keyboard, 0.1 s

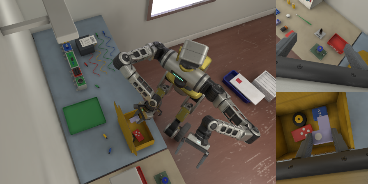R 86 1471 599, -42 89 -18, -41 -1 91, 43. L 318 1233 297, -44 59 -68, -84 0 55, 110. Base. Camera 1575, 5 88 47, 100 -6 0

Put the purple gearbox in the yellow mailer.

R> f15 x3
